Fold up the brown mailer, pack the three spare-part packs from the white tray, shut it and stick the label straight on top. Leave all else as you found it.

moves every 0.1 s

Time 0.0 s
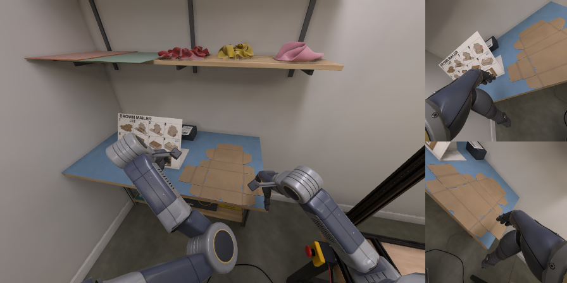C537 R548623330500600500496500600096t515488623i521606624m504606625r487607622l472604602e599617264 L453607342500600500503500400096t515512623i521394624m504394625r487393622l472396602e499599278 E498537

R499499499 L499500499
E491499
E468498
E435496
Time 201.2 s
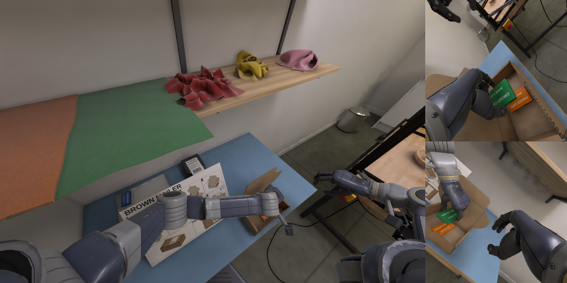C545 R612635318475593528438462569036t514521624i523572625m507572625r490540566l479539559e606609222 L565670315489598518414500449034t516488624i514423625m506455562r490458556l478459551e468614289 E500545

L498532501499500499500
L498531501498500498500
L498530501498500498500
L498525500
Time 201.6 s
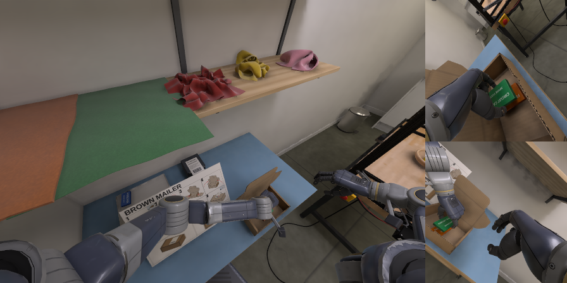C545 R612635318475593528438462569036t514521624i523572625m507572625r490540566l479539559e606609222 L564684316491598516414500449034t515488624i514423625m506455562r490458556l478459551e469616286 E500545

L499519499
L499511499
L499504499
Lt499484498i503515498
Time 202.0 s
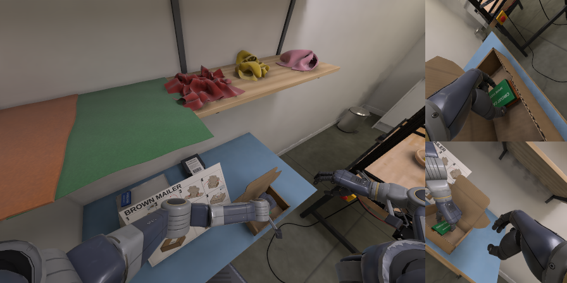C545 R612635318475593528438462569036t514521624i523572625m507572625r490540566l479539559e606609222 L564690316491598515414500449034t515488624i514423625m506455562r490458556l478459551e471617285 E500545

hold
hold
hold
Lt501488499i501512498
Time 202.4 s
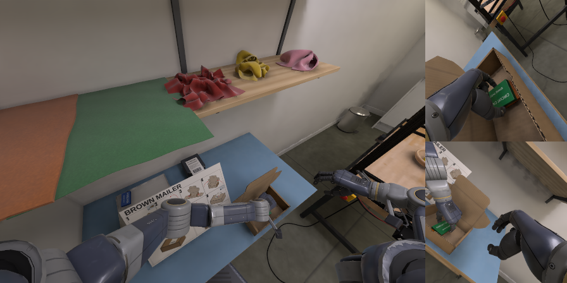C545 R612635318475593528438462569036t514521624i523572625m507572625r490540566l479539559e606609222 L564690316491598515414500449035t514488624i515422625m506455562r490458556l478459551e471617285 E500545

Lt500496500i500504500
Lt500501500i500499500
Lt500502500i500498500
Lt500503500i500497500
Lt500504500i500496500
Lt501508500i500491500m500501505r500500503l500500503
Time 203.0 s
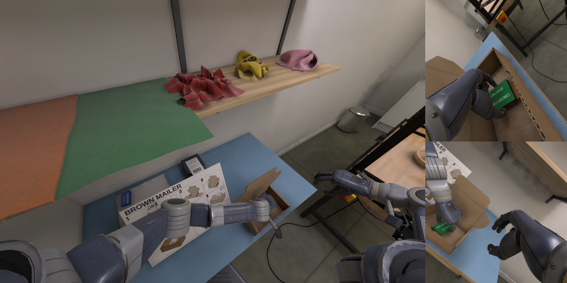C545 R612635318475593528438462569036t514521624i523572625m507572625r490540566l479539559e606609222 L564690316491598515414500449040t514491624i515418626m506455562r490458556l478459551e471617285 E500545

Lt501505500m500501506r500501504l500501503
Lm500500506r500502507l501502506
Lm500500506r500501504l500501503
Lm500501505r500499503l500500503
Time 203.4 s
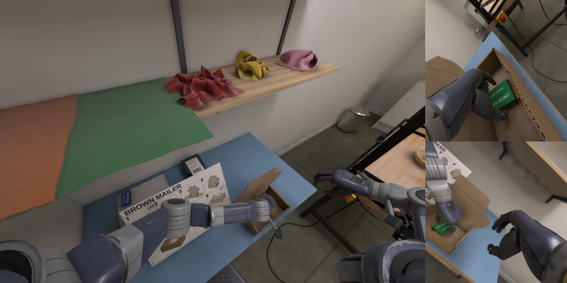C545 R612635318475593528438462569036t514521624i523572625m507572625r490540566l479539559e606609222 L564690316491598515414500449048t515496624i515411626m506455570r490459562l478460556e471617285 E500545

Lm500501504r500500502l500500502
Lr500501503
Lm500500501
L499495499m500500501l501500501
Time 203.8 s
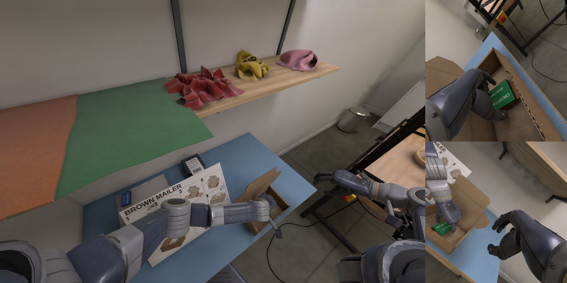C545 R612635318475593528438462569036t514521624i523572625m507572625r490540566l479539559e606609222 L564690316491598515414500449048t515496624i515411626m506456574r490460565l478460558e471617285 E500545

L499476498
L500455497e492493512
L500446497l500501501e494490515
L500445497e497489513
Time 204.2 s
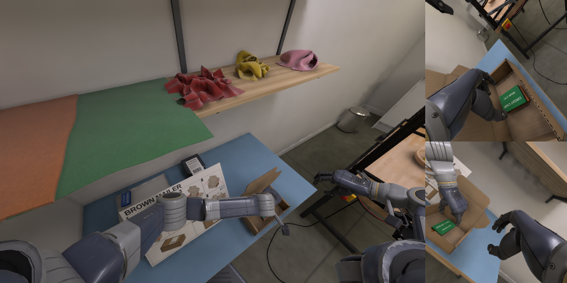C545 R612635318475593528438462569036t514521624i523572625m507572625r490540566l479539559e606609222 L565671315492598516414501449048t515496624i515411626m506456574r490460566l479461559e468615289 E500545

L500446497e501488512
L501445496e505485513
L501445495501500501500e508483513
L501445495e511481513
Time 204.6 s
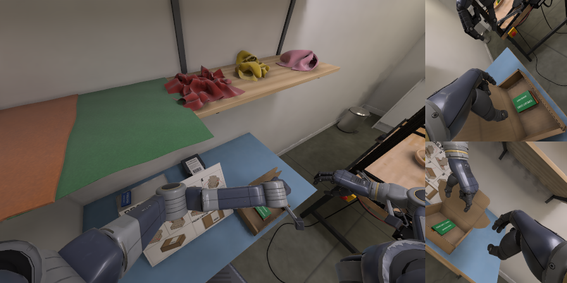C545 R612636318475593528438462569036t514521624i523572625m507572625r490540566l479539559e606609222 L565647313491598516414501449048t515496624i515411626m506456574r490460566l478461560e468609294 E500545

L501446496501500501500
L499447499501500502500
L492453510503500503500
L484461523506500504500
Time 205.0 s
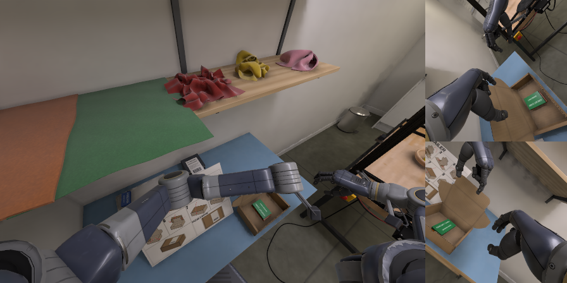C545 R612635318475593528438462569036t514521624i523572625m507572625r490540566l479539559e606609222 L563626317488597520414500449048t515496624i515411626m506456574r490460566l478461560e472601299 E500545

L477471534507500504500
L474479539507500504500e485486514
L472490542507500504500e481490512
L472501542506500504500e479497508
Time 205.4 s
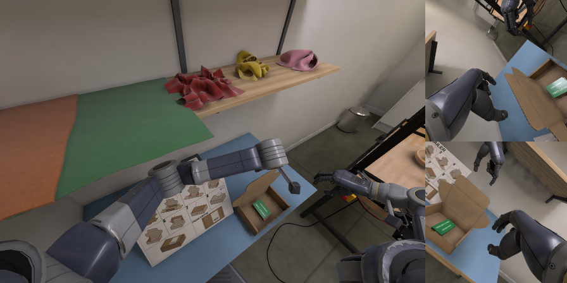C545 R612635318475593528438462569036t514521624i523572625m507572625r490540566l479539559e606609222 L552619335482594530414500449048t515496624i515411626m506456574r490460566l478461560e466595305 E500545

L473514539e477505503
L474524537502500501500
L474530536
L474532535
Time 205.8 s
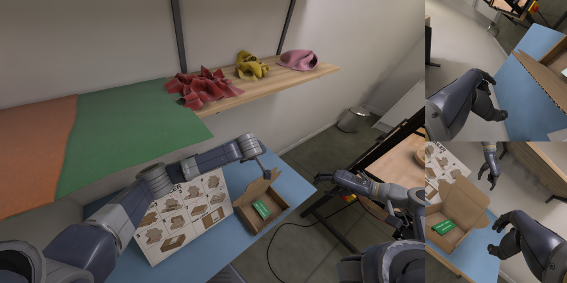C545 R612635318475593528438462569036t514521624i523572625m507572625r490540566l479539559e606609222 L541630352480593532414500449048t515496624i515411626m506456574r490460566l478461560e456599305 E500545

L475531534
L474530534500500499500
L471528534499500499500
L467526534498500498500
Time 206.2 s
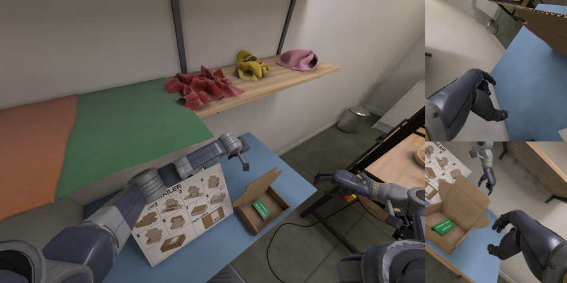C545 R612635318475593528438462569036t514521624i523572625m507572625r490540566l479539559e606609222 L530643368481593531414500449048t515496624i515411626m506456574r490460566l478461560e449603303 E500545

L462521530496500497500e481501499
L456516523494500496500
L450508512493500495500
L446502500491500494500
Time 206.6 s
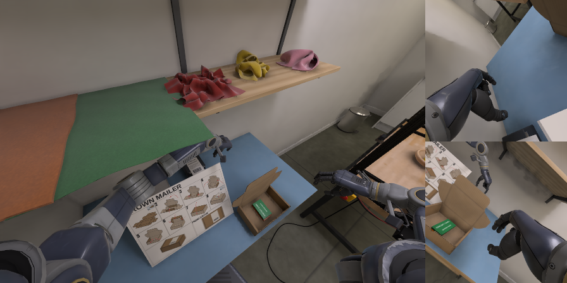C545 R612635318475593528438462569036t514521624i523572625m507572625r490540566l479539559e606609222 L513649376486596523414500449048t515496624i515411626m506456574r490460566l478461560e438605301 E500545

L445497492490500493500
L446494488489500493500
L447494486488500494500e470503486
L447494486488500494500e472501487
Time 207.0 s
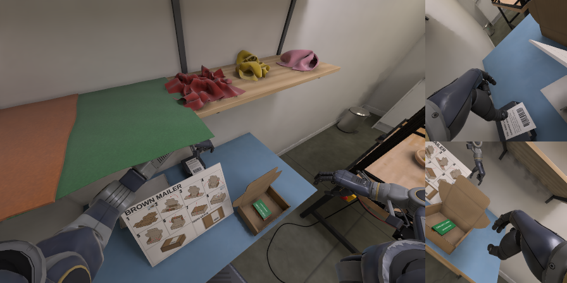C545 R613635318475593528438462569036t514521624i523572625m507572625r490540566l479539559e607609222 L487647371497600506414501449048t515496624i515411626m506456574r490460566l478461560e424608294 E500545

L447495486488500494500e476501487
L447495486489500493500e479500488
L446495485489500494500
L446497485490501495500
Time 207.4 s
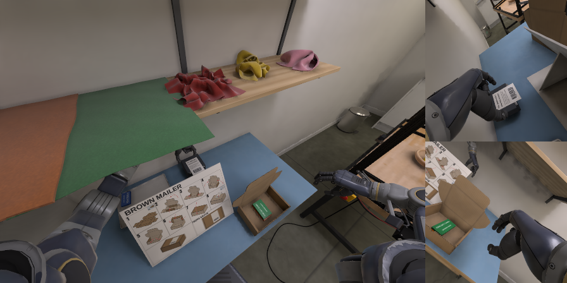C545 R613635318475593528438462569036t514521624i523572625m507572625r490540566l479539559e607609222 L465645365507599490414501449048t515496624i515411626m506456574r490460566l478461560e414609288 E500545

L447500484494501497500
L448504482497502499500
L450508480500502501500
L451511479504502502500e484506475
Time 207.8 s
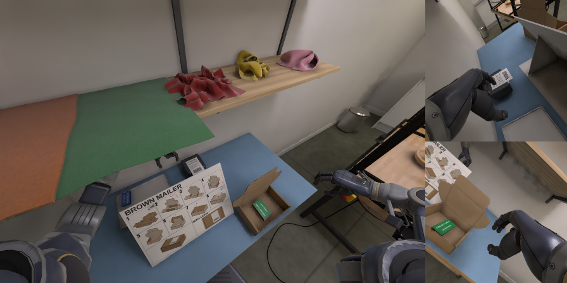C545 R613635318475593528438462569036t514521624i523572625m507572625r490540566l479539559e607609222 L442648357508599488413501451048t515496624i515411626m506456574r490460566l478461560e407611280 E500545

L452513478506503503500e485507472
L452513478507503504500e489507472
L452514478507503504500e492508473
L452514478507503504500e493507475
